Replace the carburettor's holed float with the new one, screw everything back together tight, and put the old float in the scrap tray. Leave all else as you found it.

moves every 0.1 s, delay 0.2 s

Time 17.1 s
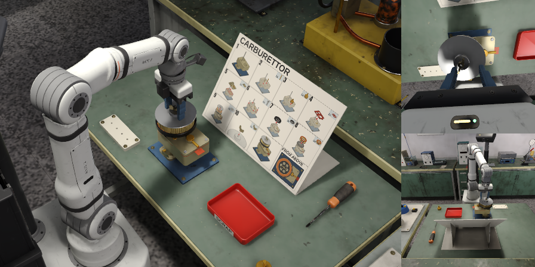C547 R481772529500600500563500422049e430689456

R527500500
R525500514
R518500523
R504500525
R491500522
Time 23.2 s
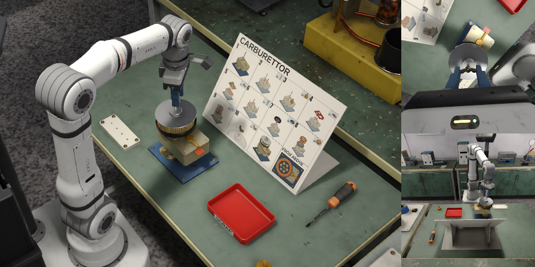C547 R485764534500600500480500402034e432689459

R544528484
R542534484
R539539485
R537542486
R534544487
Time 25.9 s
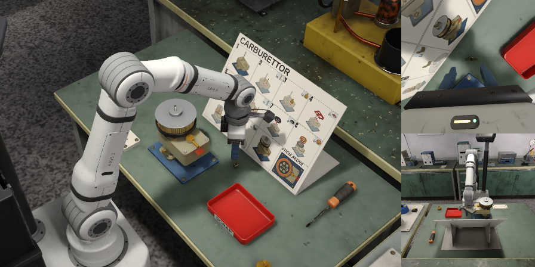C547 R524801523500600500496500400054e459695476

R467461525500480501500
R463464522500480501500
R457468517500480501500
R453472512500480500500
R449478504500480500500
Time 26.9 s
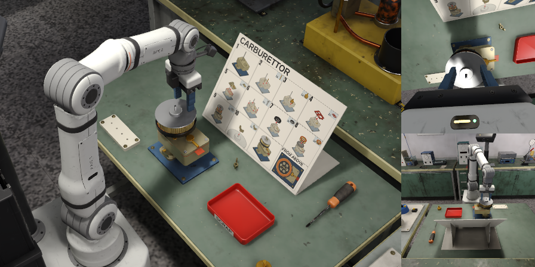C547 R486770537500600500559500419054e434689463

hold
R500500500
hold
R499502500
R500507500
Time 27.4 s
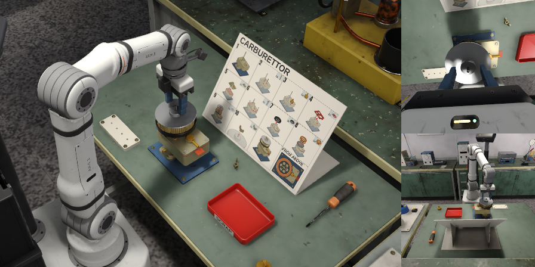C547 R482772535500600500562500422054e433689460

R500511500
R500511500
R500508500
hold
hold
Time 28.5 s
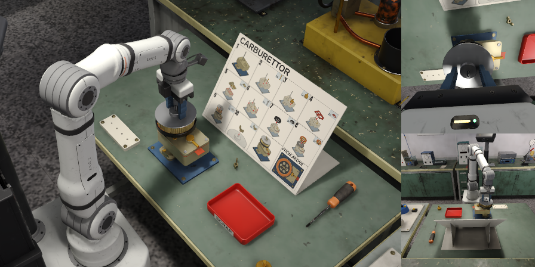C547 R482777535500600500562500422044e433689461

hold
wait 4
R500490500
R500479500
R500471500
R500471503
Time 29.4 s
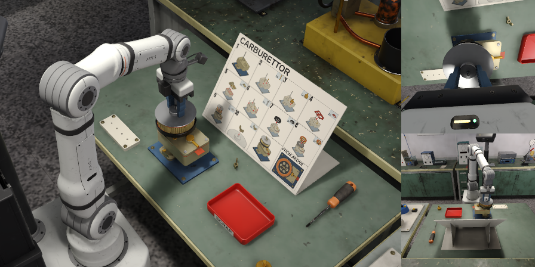C547 R482775535500600500562500422037e433689461

R499471515
R497474530
R496490544
R496510551
R496524552
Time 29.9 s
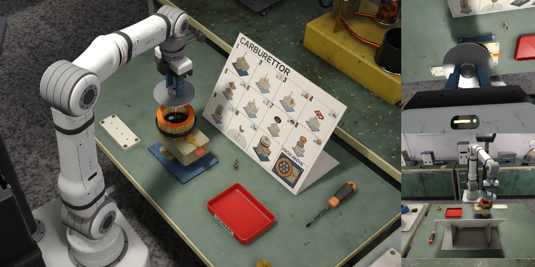C547 R481761543500600500562500422037e434689462

R496530551
R495533548
R496536547
R496537546
R496539545
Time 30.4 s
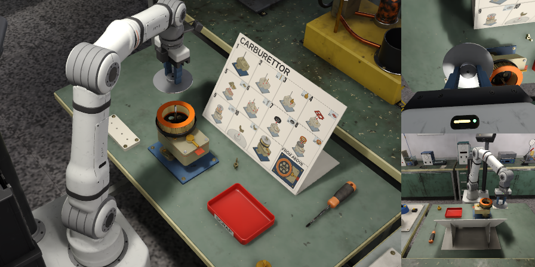C547 R478774568500600499562500422037e442693483

R496540543
R496541542
R497542540
R497544538
R497546534
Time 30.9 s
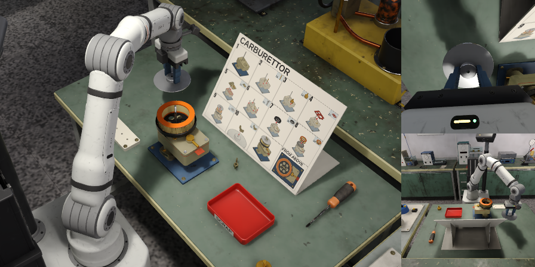C547 R476793590499600499562500422037e447704505

R498545528
R499537518
R500527509
R500515502
R500508500500500500513
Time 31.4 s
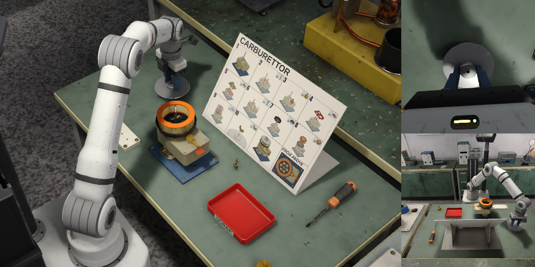C547 R474814604499600500562500422037e450717522

R500503499
hold
hold
hold
hold
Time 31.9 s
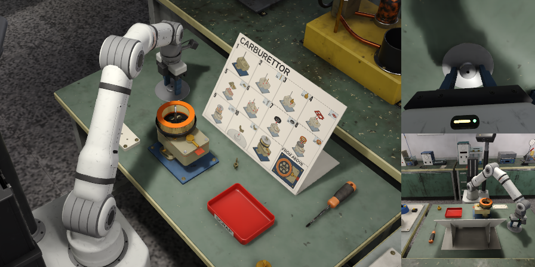C547 R474818604499600500562500422050e451719524

R500493500
R500484498500500500486
R500470490
R499461479
R499456468
R499458461
R499461457500500500500
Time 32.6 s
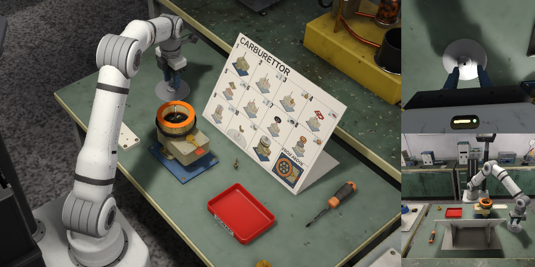C547 R474808600499600500562500422036e449713518

R498464455
R498466453
R498468452
R498469451
R499471450
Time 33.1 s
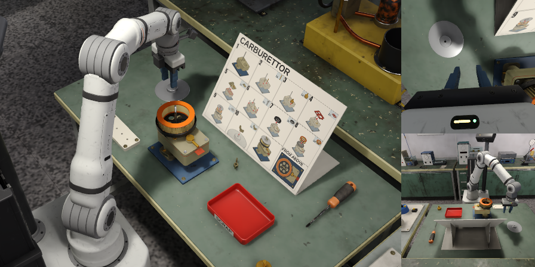C547 R474788579500600501562501422036e444699496

R499475449
R499480449
R498492457
R499502468
R499506483
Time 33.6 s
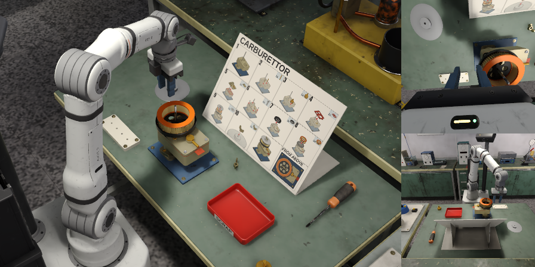C547 R474775554500600501562501422036e437690472

hold
hold
hold
hold
R500507500
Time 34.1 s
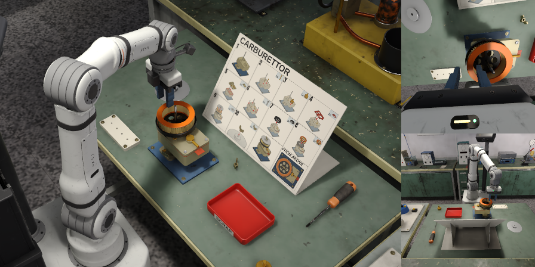C547 R473776545500600500562500422036e435689466

R500514500
R500518500
R500517500
R500517499
R500515499
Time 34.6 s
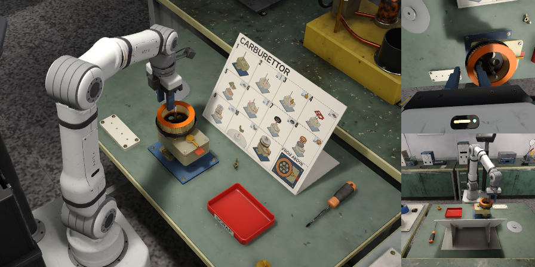C547 R473780545500600500562500422036e435689467

R500510500
hold
R500500500
R500499500500500500479
hold
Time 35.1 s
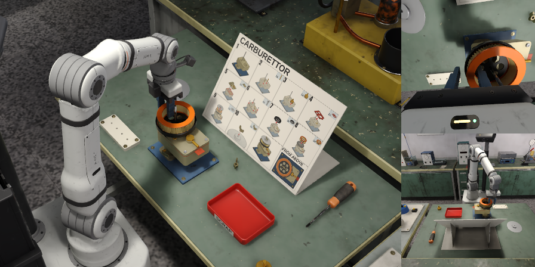C547 R473787545500600500562500422036e436690469

hold
hold
R500500500
hold
hold
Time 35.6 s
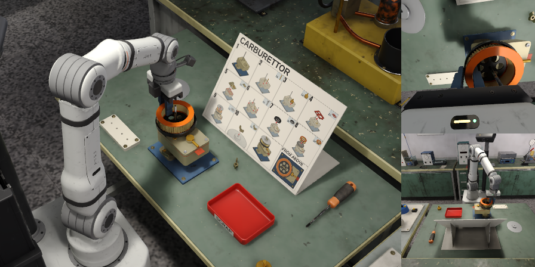C547 R473786545500600500562500422018e436690469

hold
R500487500500499500482
R500474500
R500465500
R500465501
R501465501
R500464503
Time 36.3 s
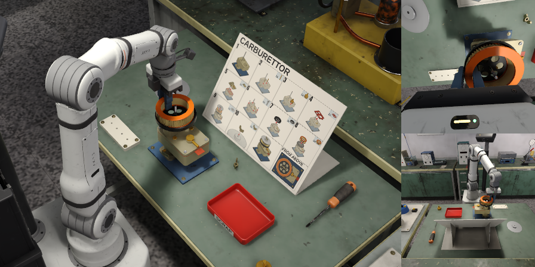C547 R473778545499600500563500422018e435689466

R495462510
R488464520500500499500
R480485531
R475510539
R474530540
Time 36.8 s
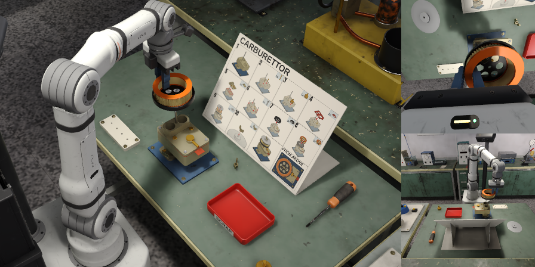C547 R471760549500600500563500422017e434689465

R476538537
R478543533
R480547531
R482549528
R483551525
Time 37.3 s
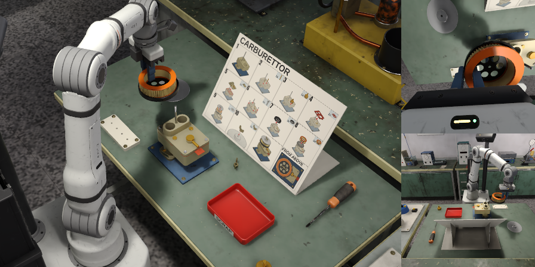C547 R459773567500600500562500422017e436692480

R485552523
R487554520
R490554515
R493551510
R496541505
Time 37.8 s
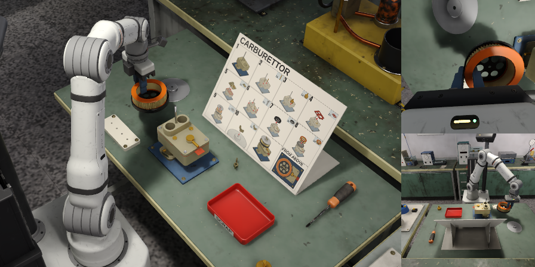C547 R451798580500600500563500422017e437698498

R498529502
R500516500
R500508499500500500515
hold
R500502499
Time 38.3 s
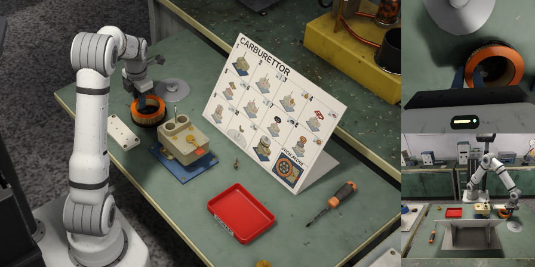C547 R448817583500600500562500422017e438704508

hold
hold
hold
R500491500
R500483500
R500476500
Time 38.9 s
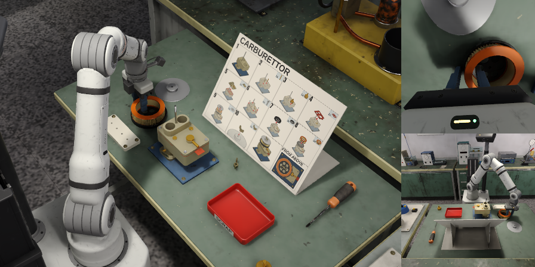C547 R448818582500600500562500422032e438704508

R502474499500500500518
R510466493
R520458485
R529456478500499500500
R534459474
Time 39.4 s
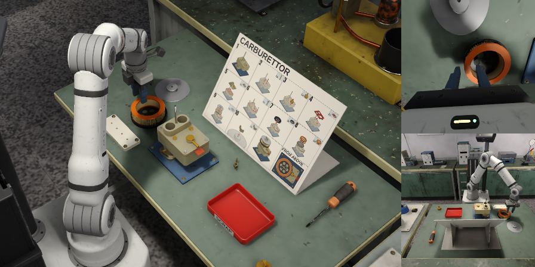C547 R450806582500600500562500422039e437701502

R538465471
R540469469
R542473468
R544475467500499500500
R545478466
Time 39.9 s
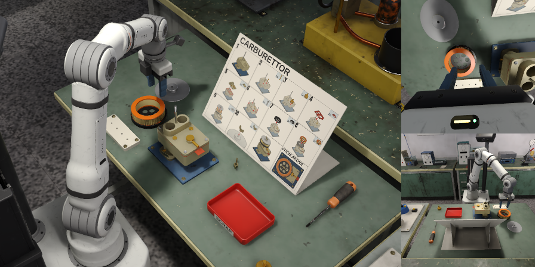C547 R467787569500600500563501423050e440694487

R545480466
R546482466
R547483466499499499500
R548484466
R547486466499499500500
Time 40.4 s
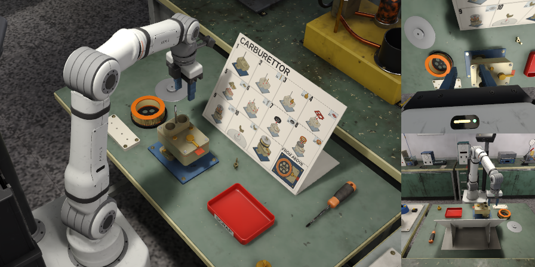C547 R490776552499600501564501423050e443692476

R548487466
R548489466
R549490466500499499500
R549491466
R550492466
